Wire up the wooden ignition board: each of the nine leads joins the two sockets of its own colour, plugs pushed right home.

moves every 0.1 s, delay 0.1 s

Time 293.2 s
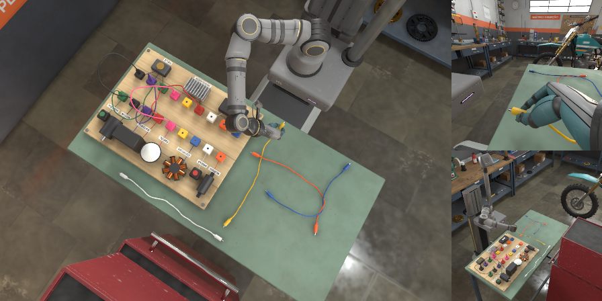C576 R555779337546575547571500430001t513531605i513550606m505538553e521729407

R489439481489518513500
R489438480489518513500t501513495i502486495
R488438480490518514500t502515494i503484494
R489438479490518514500t502517494i503482493
R489439479491518515500t502519493i504480492
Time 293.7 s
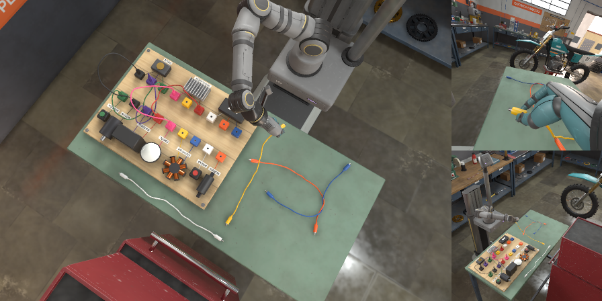C576 R550756329539589525552501415001t513531605i513550606m505538553e526714415

R489439478491518515500t502521492i504478491
R489439478492518516500t502523490i504477490
R490439478493518516500
R490439478494518517500t502522491
R490439478495518517500e533470489
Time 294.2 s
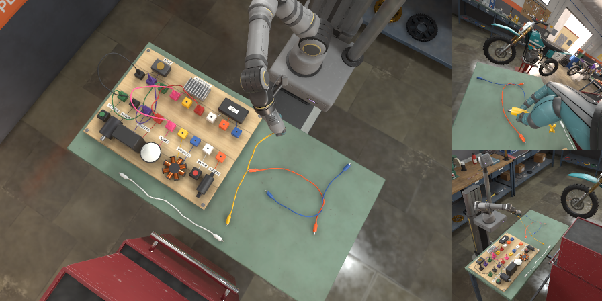C576 R545732320522597507530500405000t512531605i515550606m505538553e538699417

R490440478496518517500
R491440477497518517500t505521491
R494441474498518518500
R501443471499518518500
R514451467499518518500t506522491
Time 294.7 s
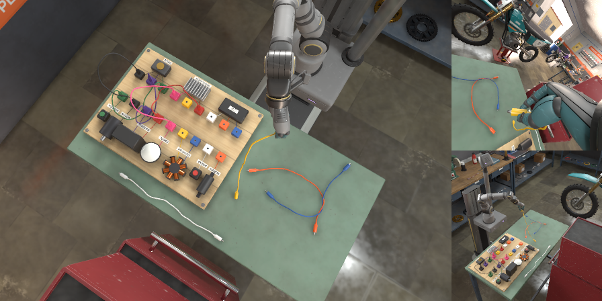C576 R540708311500600501505501400000t511532604i515550607m505538553e551688410

R527463465500518518500
R532488470500518519500
R529513478501518519500
R511535492502518519500t506522491
R493548504503518518500
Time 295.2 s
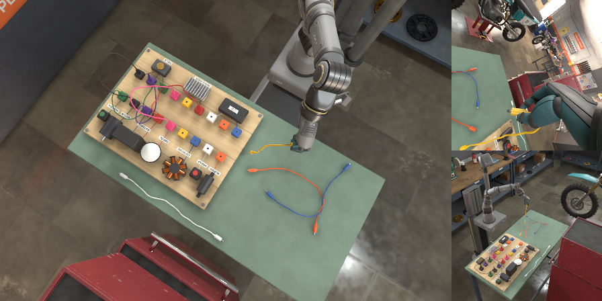C576 R549701299476597506480501402000t512532605i515550607m505538553e565683396

R479554513504517517500
R471555518505517517500
R467553520506518516500
R464550521507518516500
R460545523508518516500t506522491
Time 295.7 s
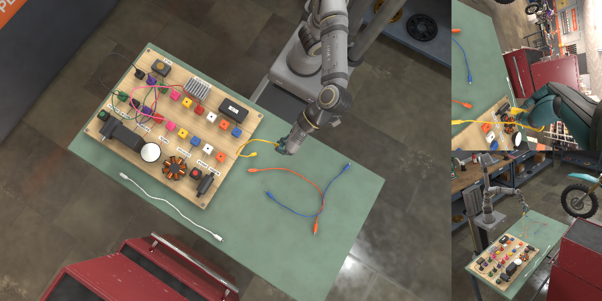C576 R540721305457588521457500410000t513531605i515550607m505538553e575681399

R456539525509518516500e481506490
R451531527510518515500t505519492i502479491
R448525529510518514500t502517493i501481493
R445519530511518514500t499511496i501488496
R445516531511517513500
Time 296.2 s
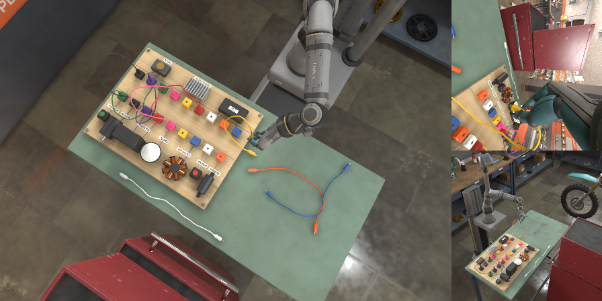C576 R522735317448574543436500423000t519532605i513550606m505538553e569683395

R442514532509513510500t497513496i502485495
R440514534506508506500t497512496i502486496
R438514535t497511496i502487496e490500512
R438514536e489500514
R436515532
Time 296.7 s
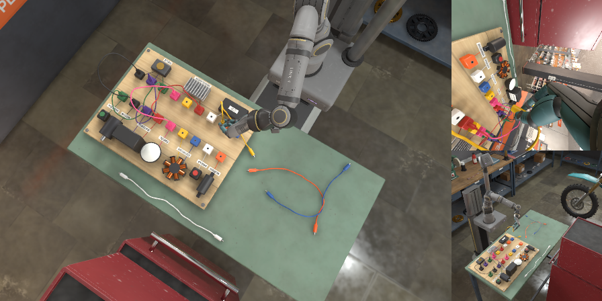C576 R499740331448564557426500433001t517531605i513551607m505538553e562685394

R435516525
R433518512
R434521499t498513496i503486495
R441531489t498515495i503484494
R450541484t498517494i503482493
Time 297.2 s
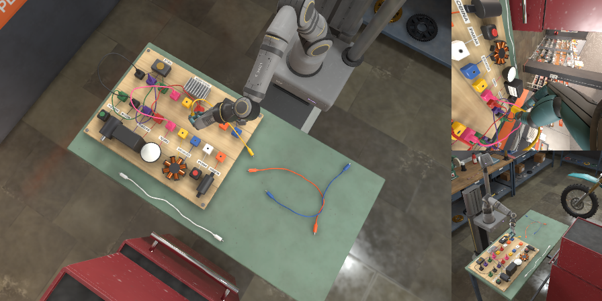C576 R474747338449564558426500433001t516531605i514550607m505538553e553689396

R466551486t499519492i503480492e466535481
R481556491t500521491i504479491e474530484
R493553495t500523490i504477490e481524489
R499545498t500519492i504479491
R500533499t499513496i503485495
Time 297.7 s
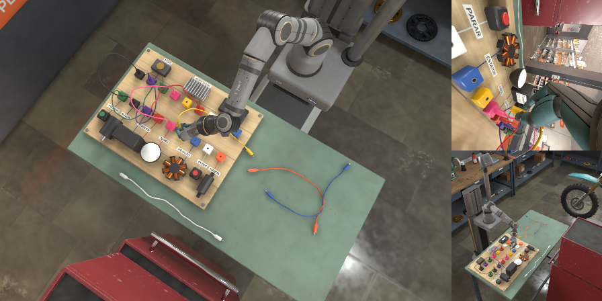C576 R462767334449563558426500433000t515531605i513550606m505538553e539701389

R500522500t498511497i501487496
R500512500t498512496
R500507500
R500503500i502487496
hold
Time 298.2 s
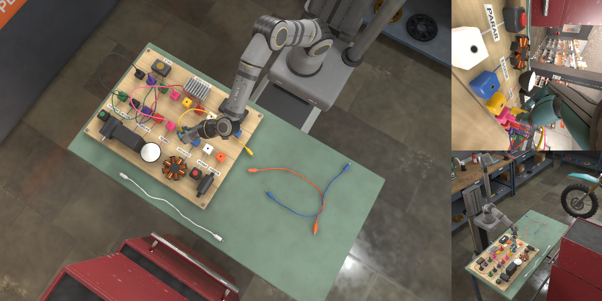C576 R462774334448563557426500433001t513531605i513550607m505538553e537705387

hold
hold
hold
R501502501495500502500
R501505502491500503500
R501507502
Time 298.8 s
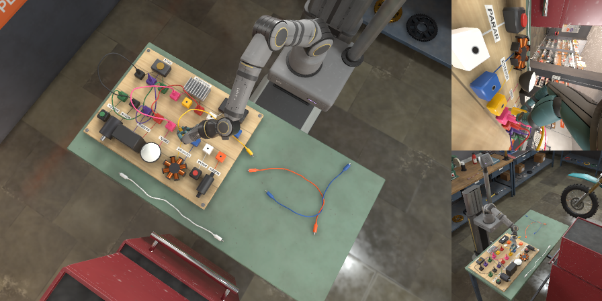C576 R463775334448564556426498433001t513531605i513551607m505538553e537705387

R500507501
R500507500498500500500
R500507500499500500500
R500506500
R501505501500499500500
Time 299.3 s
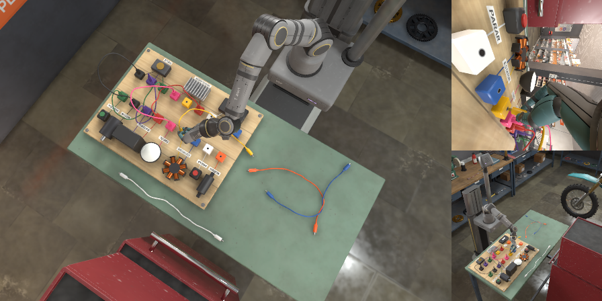C576 R463778334446567552426493433001t513531605i513551607m505538553e537705388

R501504502500492500500
R501505503500484500500t503513496i503485495
R501505504500478500500t503515495i503483494
R501505504500476500500t503517494i503481493
R502505504500475499500t503518493i503479492
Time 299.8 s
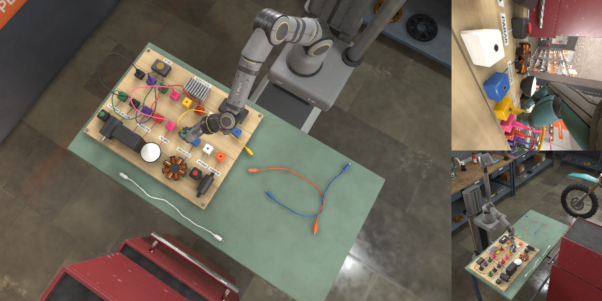C576 R463779334438566543438492422000t512531605i513551607m505538553e537703391

R502505504500474499500t504520491i504477490
R502506505500475499500t504522490i504476489
R501506505501478499500t504521491i503475489
R500505503501491499500
R500505501500506499500
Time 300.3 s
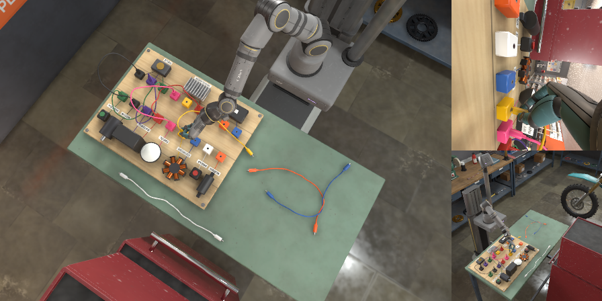C576 R463779335428566521465492407000t512533604i513551607m505538553e538699400

R499505498500518499500
R499505497500523499500
R499505498501525499500
R499505498501526499500
R499505498501526499500t507520491
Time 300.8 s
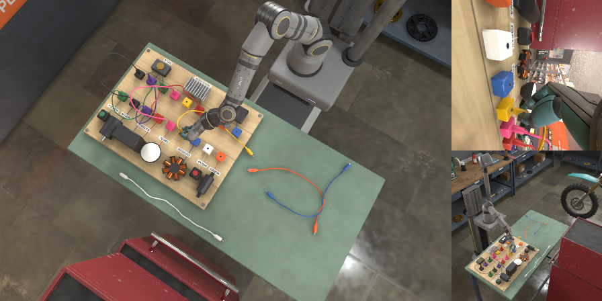C576 R463780335434566536445491417000t511533604i513551607m505538553e539700394

R499506498501524499500
R500506500501511499500e495510492
R501506501501497499500
R501506503500491499500
R501506503500492499500
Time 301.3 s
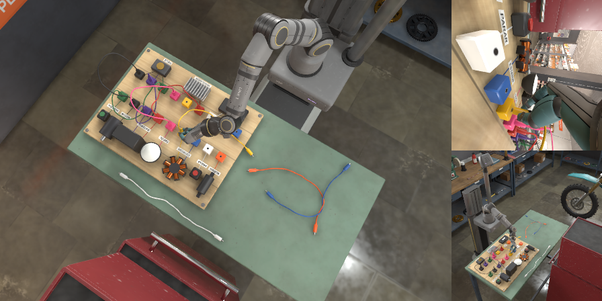C576 R463780334442566548431492428000t512533604i513551607m505538553e537704388

hold
hold
hold
hold
R500506502500492499500t507528486i507467483
R500506503500485499500t507530484i508465480
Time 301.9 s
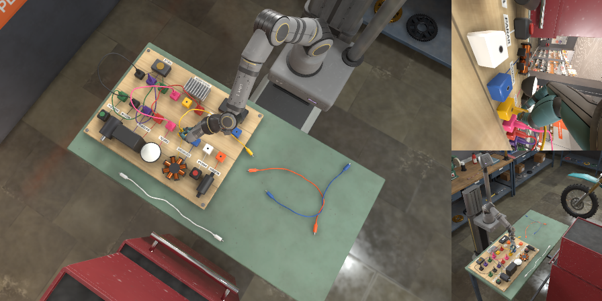C576 R463780334439566544435491424000t512533604i513551607m505538553e538703390

R500507504501478499500
R500507505501476499500
R500507505501474499500
R500508504501477498500
R500507503500489498500
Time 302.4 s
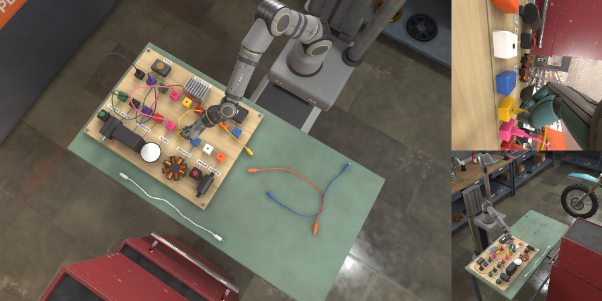C576 R463780335429565526459491409000t513532604i513551607m505538553e538699397

R500506500500505499500
R499505498500517499500
R499506497501523499500
R498506497501525499500
R499506498501523499500
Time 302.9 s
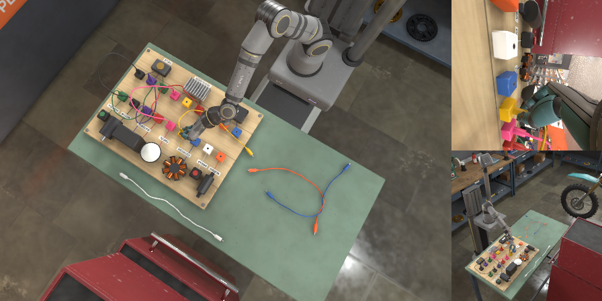C576 R463781335432566532451491413000t512532604i513550606m505538553e538700395

R499506500500511499500
R500506502500496499500t509532483i507467482
R500506504500483499500
R500506505501478499500
R500505504501483499500
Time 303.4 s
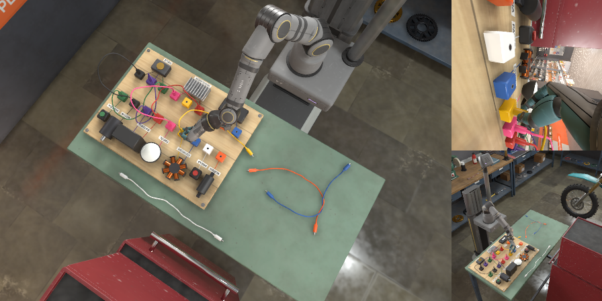C576 R463781335433566534448491415000t512532604i513550606m505538553e539701392

R499503502t506525489i505474488
R499502501t502508497i502490497
R499501500t499499500i500499500
R499500500t499498500i500500499
Rt500498500i500501499
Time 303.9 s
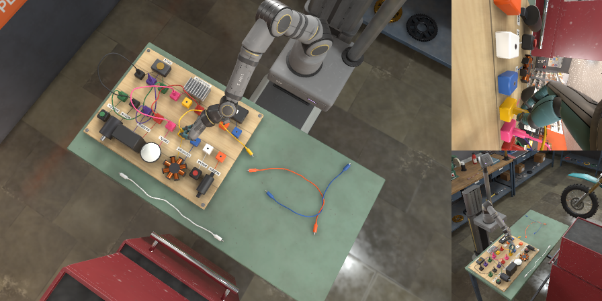C576 R463781335430566527458492410002t512531605i513552607m505538553e539699396

Rt500498500i500501499
Rt500495500i500504500m500500501
R499499500t501490500i500508499m500500502
Rt501492500i500505500m500499506
Rt501496500i500502500m500497505
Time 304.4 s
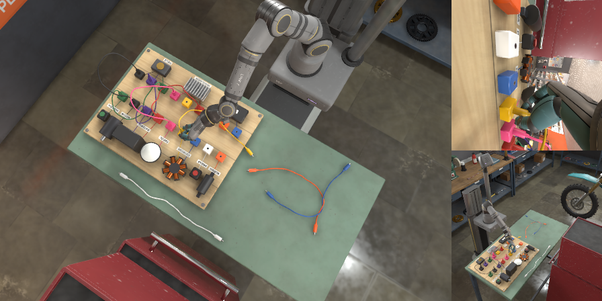C576 R463781335430566527458492410012t512523605i513558606m505538554e539699396

R501499500t500498500m500499506
R504496499t500498500i500500499m500500502
R508492497m500500502
R512488496m500500502
R515484494i500501500
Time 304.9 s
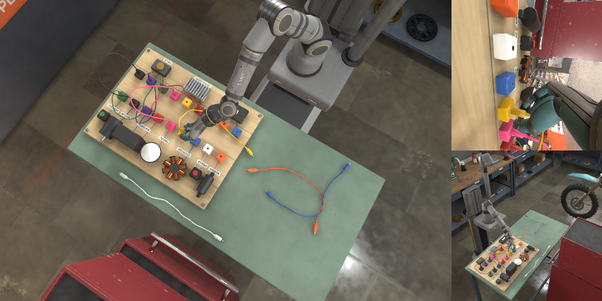C576 R464779334430566527458492410015t513519605i513559605m506536560e540698396

R518481493
R519480493m500501501
R516484495
R510489497
R505495498
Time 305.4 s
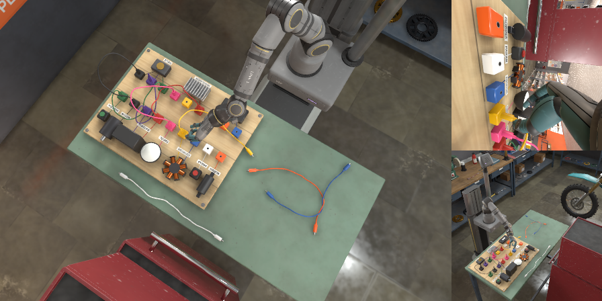C576 R471773332430566527458492410016t513519605i513560605m506536562e546693396

hold
hold
hold
hold
R504483498
R509466497
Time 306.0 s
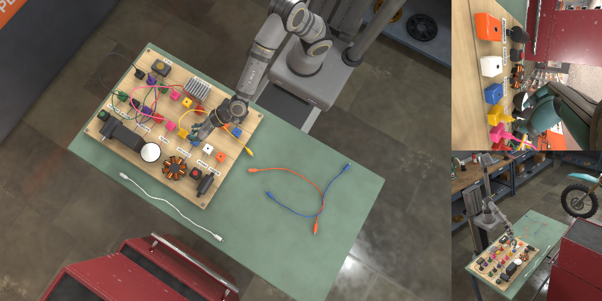C576 R472772332430566527458492410016t513519605i513560605m506537562e547692396

R513451495
R515446495
R514445495
R514447495
R510461496500499500500
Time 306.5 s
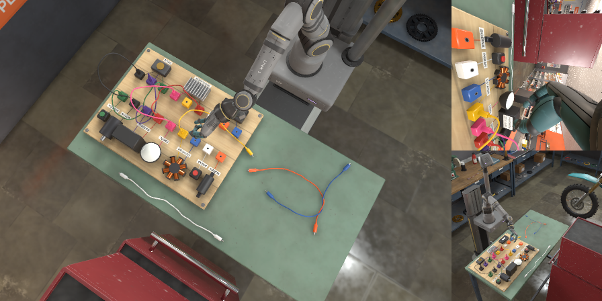C576 R477753330430566527458492410016t513519605i513560605m506537562e558686398

R506478497
hold
R500498499
hold
hold
R500501500500500499500
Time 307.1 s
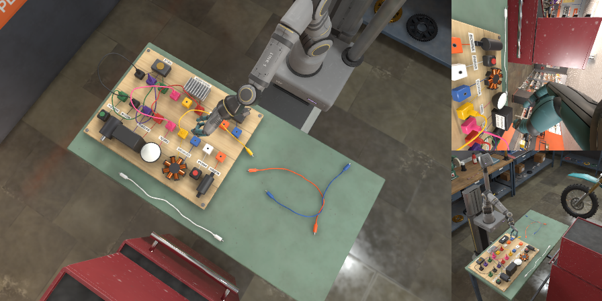C576 R479746329430566526458492409016t513519605i513560605m506537562e564683399

R503504499498501497500
R508509497496503493500e495501503
R516515495492505488500e493502505
R524520493489507483500e490502508
R533523492485509478500e489502511
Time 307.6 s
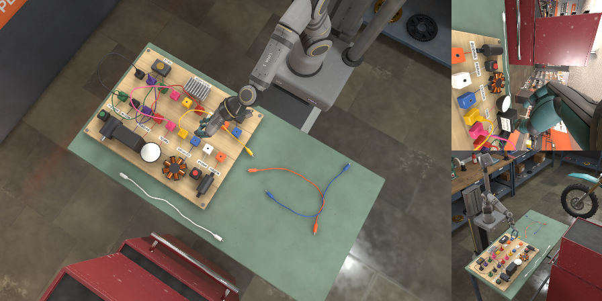C576 R482749328436573525455491411016t513519605i513560605m506537562e563683399

R542522490482511473500e488502514
R548517489480513470500e488503518
R553510488480513468500e489503521
R555500488480513468500e491503524
R556492489481513468500e493503525
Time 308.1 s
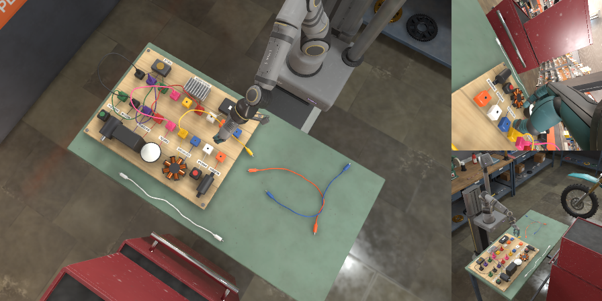C576 R500757323470595511438489423016t513519605i513560605m506537562e559684405

R553484490482512471500e495502526
R548480493484510474500
R541479495487508478500
R532481497490506483500
R523486498493504488500
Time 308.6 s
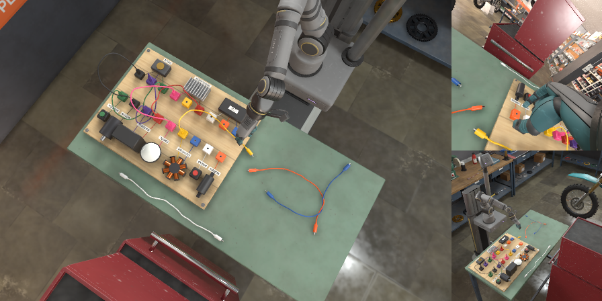C576 R521751318505599489424497435016t513519605i513560605m506537562e557685415

hold
R505496500
hold
hold
hold
